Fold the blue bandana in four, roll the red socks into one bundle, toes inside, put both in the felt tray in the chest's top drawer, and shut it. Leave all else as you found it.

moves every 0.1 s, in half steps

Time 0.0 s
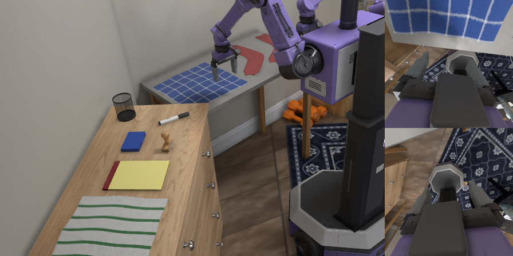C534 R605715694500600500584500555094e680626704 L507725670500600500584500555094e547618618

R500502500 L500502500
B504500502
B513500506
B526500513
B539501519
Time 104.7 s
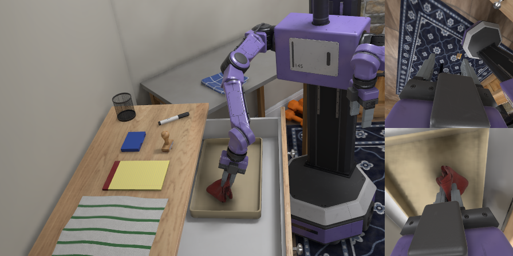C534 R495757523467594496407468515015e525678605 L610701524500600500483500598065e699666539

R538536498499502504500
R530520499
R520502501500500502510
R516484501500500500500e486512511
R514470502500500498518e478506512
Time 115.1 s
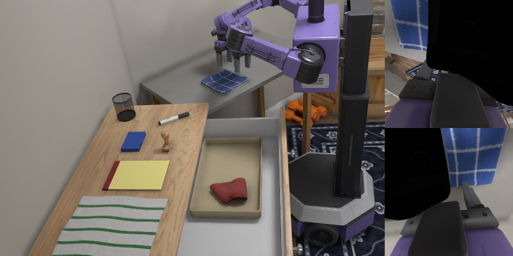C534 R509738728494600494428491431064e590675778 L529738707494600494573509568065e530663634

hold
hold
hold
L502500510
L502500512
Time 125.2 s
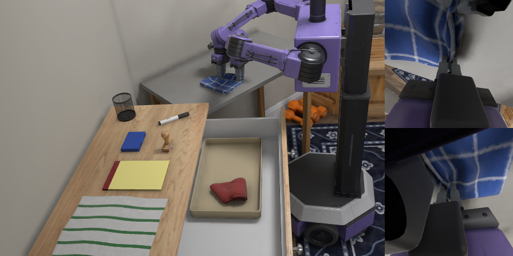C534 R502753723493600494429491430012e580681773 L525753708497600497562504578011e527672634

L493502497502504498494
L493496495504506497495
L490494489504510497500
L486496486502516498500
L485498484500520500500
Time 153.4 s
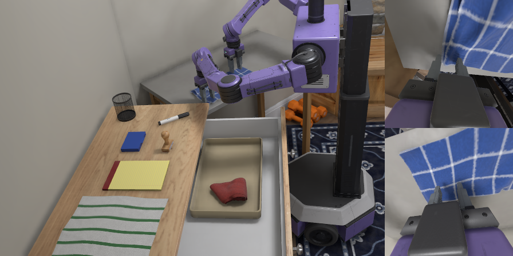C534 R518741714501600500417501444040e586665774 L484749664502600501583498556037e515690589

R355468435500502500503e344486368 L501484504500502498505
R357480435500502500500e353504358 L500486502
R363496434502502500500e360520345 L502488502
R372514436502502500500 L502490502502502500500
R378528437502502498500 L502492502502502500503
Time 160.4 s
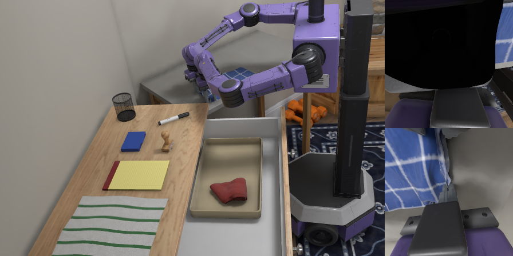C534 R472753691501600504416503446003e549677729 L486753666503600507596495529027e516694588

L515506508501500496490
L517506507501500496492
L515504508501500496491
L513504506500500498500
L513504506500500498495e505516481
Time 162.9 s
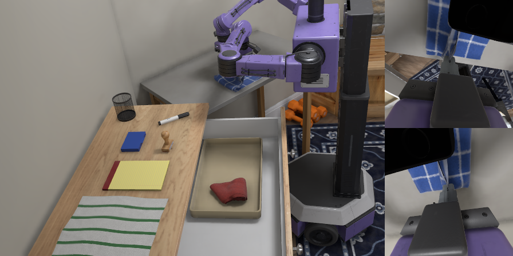C534 R512735719500600497418498443003e583662772 L529735695496600505580500560003e517677614

R542506533499500496500 L537504526
hold
L505502505500498500500
hold
hold
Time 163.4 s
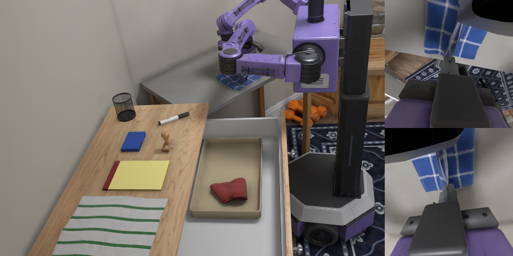C534 R516735721502600497418500443003e588663775 L532735697496600506578500562003e519677618

hold
hold
R503502506
R499500508
R500500510 L501502504
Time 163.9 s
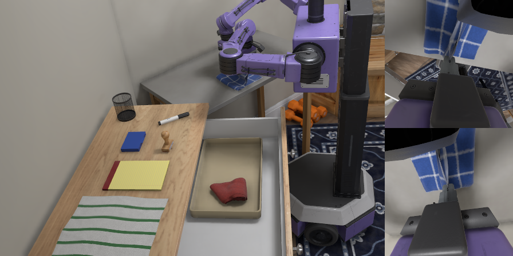C534 R516735722502600497418500443003e588663775 L532735697496600506578500562003e519677618

R500500510 L501502506
hold
hold
hold
R517494515 L512496512500498500500
R531486527498500498500 L524494520500496502500
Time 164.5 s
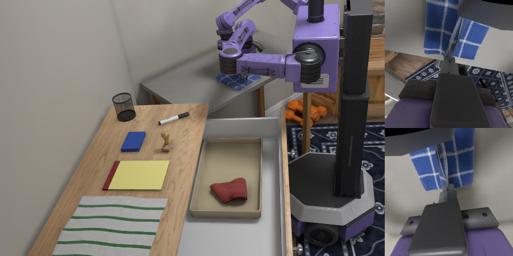C534 R515735722502600497418500443003e588663775 L532735697496600506578500562003e519677618

R543490537 L534498531500494502500
R550504542496500499500 L540510534500494502500
R547524541498500498500 L538526534502494500500e494524489
R540540536 L533538529502494500500e491534485
R534550531500500498500e477514494 L526546524500494500500
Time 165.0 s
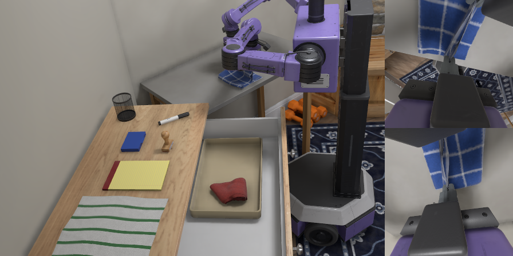C534 R524736729502600495418499443003e598666780 L539737703494600506576500565003e521677625

R528554524498500498500 L523548518500494500500
R524558520 L519550515
R519556519 L514548514
R517552515500500498500 L512546512500498500500
R514546514 L512542510500498500500
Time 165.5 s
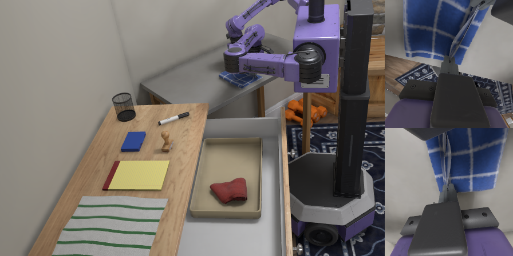C534 R528746733503600493418499443003e601671782 L542746706494600506574500567003e523683629

R510532511 L507528507
hold
hold
L502504502
hold
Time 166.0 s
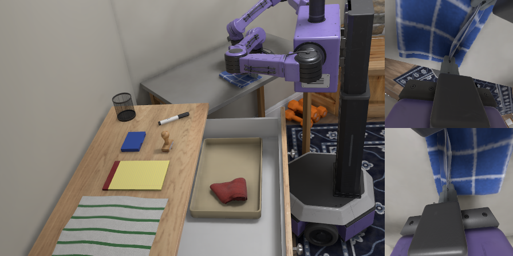C534 R529750734504600494418499443003e601672782 L544750707494600506573500568003e524684629

hold
R498486500 L496484499498502498500
R491464497 L491462495498504498500e476486453
R482436491502500502500e452468480 L482434491498506498500e473472446
R473416486e440454471 L475416486498508498500e474464440
R464406478 L464406478498508498500e470458430
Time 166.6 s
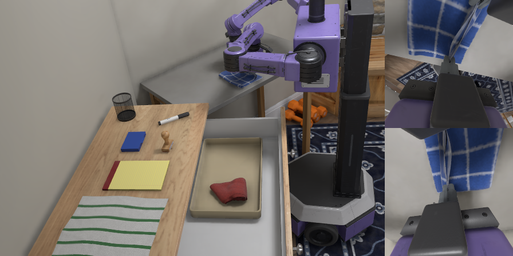C534 R527744733503600494418499443003e599669781 L542743706495600506575500566003e522680627

R453402471502500502500 L452404469e471452426
R441406463 L439408462e472454418
R432410457 L432412457e473460411
R425420452 L425418452e475470409
R418430447 L418430449e477480411
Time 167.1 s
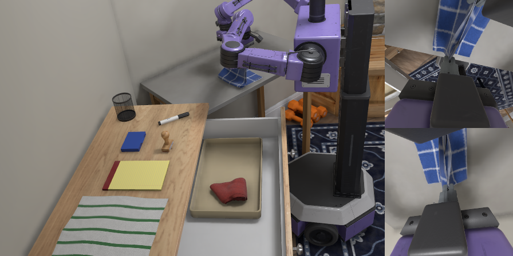C534 R514722724503600495418500443003e588659774 L529722697496600506577500564003e519670616

R413450444 L414450446498500500500e478494406
R409472442 L412472446
R416506447 L419504451
R425538454 L430534457
R446568467 L448566470e482566428
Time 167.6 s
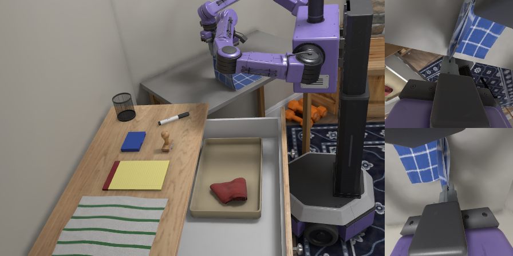C534 R497717713504600496418500443003e572656761 L512717686496600505577500564003e516669605

R466588481 L468584481
R503592504e449548462 L503588504
R537584528e481540493 L535580525
R569562549 L566558546
R588542562 L583540557
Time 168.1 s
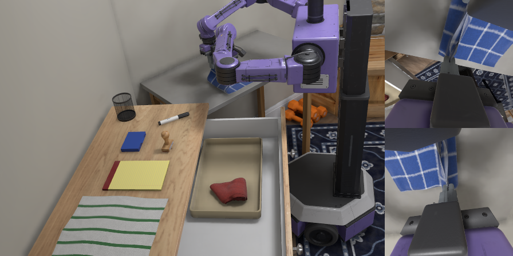C534 R495733712503600495418500443003e570662762 L511734686496600505577500564003e515679605

R594536563 L589532558e501522520
R591536562e508506509 L587534556e503526520
R585544559e526514524 L580540552e505532517
R580546555e522518521 L573544549e504532513
R576546552 L566544546e503532508
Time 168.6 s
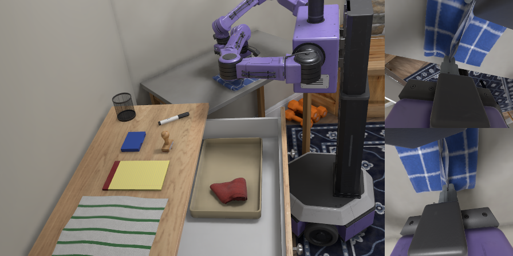C534 R512741723502600495418499443003e585665774 L528741696495600504577501564003e518682617

R569544547 L564542542
R558536541 L555534535
R546528533 L545528529
R530518523 L530516521
hold
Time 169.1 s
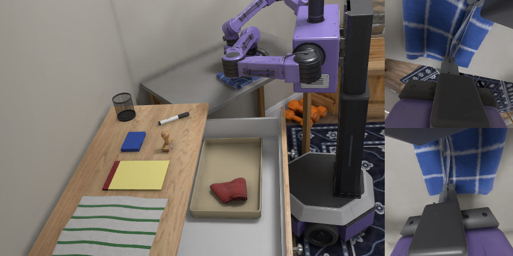C534 R523747730502600495418499443003e596670780 L538747703495600505577501564003e522685626

hold
hold
R503502504
hold
hold
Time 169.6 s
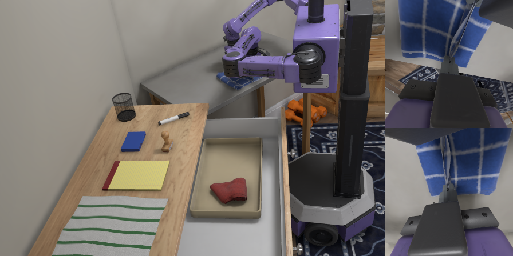C534 R524748730503600495418500443003e596670780 L539747704496600505577500564003e522685626

R516506513498500502500 L512506508498502502500
R528510522497500505500 L521510515497504505500
R539512528495500507500 L530512519495506505500
R539512530495500507500 L528512522493506505500e497506492
R528512524 L523510516e491508481
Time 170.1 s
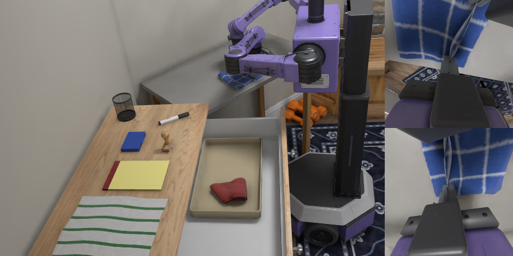C534 R529749734499600493418495443003e603672783 L543749706493600502579504561003e524685630

R517512515498500502521 L512510510496502503521e485510470
Le479510461
hold
hold
R500502498 L498502500
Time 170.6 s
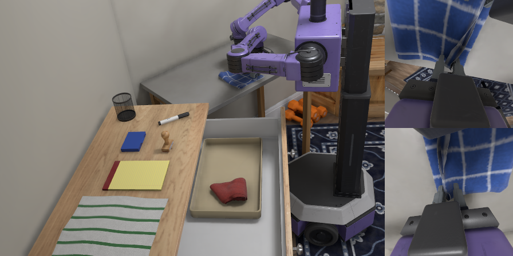C534 R531750735498600492418494443024e605673783 L544750707492600501579506561024e525686631

R507504503500500500500 L507504505500500500500
R513506508498500502500 L518506511498502502500
R523508514 L529508517499502504503
R530506519497500505503 L534506523497504505500
R534504523 L539506526497504505500
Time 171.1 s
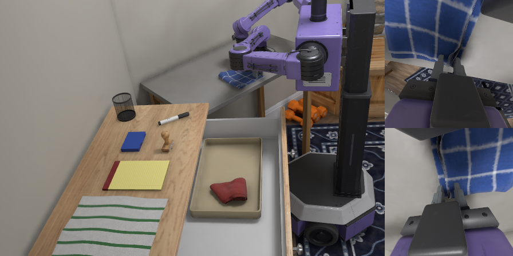C534 R533751737497600491418493443027e607674784 L548750709490600501580507560027e526686633

R537502524497500505500 L541502528496506503500e513500518
R537496524 L543494527498506502500
R534484521498500502504 L538482524500506502504
R520462513502500500500 L523462516500504500500
R500442500504500499516 L503442504499504496516e488470488
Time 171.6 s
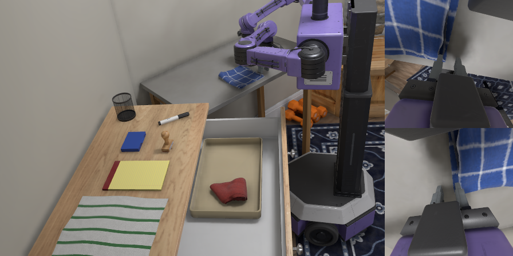C534 R541747742495599490418490444044e617676785 L556747715488599499582510557044e530684639

R475436484508502499500 L478436490499504492500
R453442471510504500511 L458442477496504490511
R448456466510506500500 L451458474494504491500
R457468475508504501505 L462470482495502493505
R478482490 L481480493495502497500
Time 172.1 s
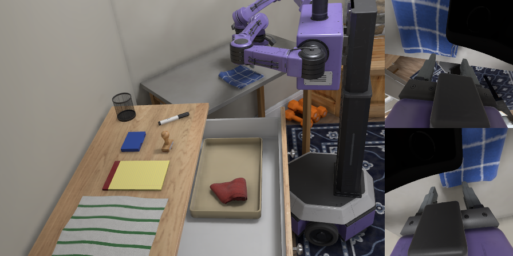C534 R532737737495600496417494445063e607669783 L548737711494600498584506554063e526679634

R494490499500502502500
hold
hold
R514500512498500502500
hold
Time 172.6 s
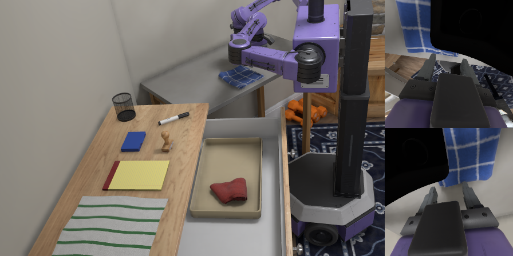C534 R530736736494600497416493446063e611670784 L547735710495600497584506554063e529678637

hold
hold
hold
hold
L496502501
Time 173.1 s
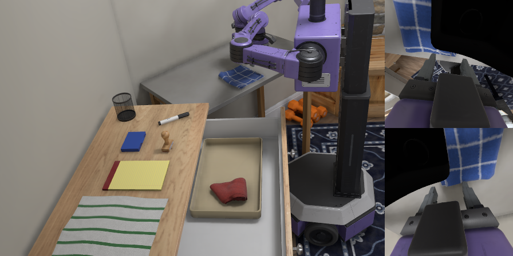C534 R532735737494600496416493446063e612670784 L549735711494600496584507554063e529677638

hold
hold
hold
hold
hold
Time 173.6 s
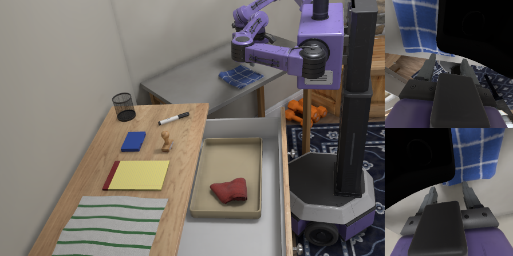C534 R532735738494600496416493446063e607668783 L549735712494600496584507554063e527678635

hold
R495522493500500500504 L495524495500500500504e495514493
R499542494500500500507e494512501 L498544498500500500508e498526500
R504562497e492522501 L503564504500498500500e505538503
R506570501 L505572507e505540507
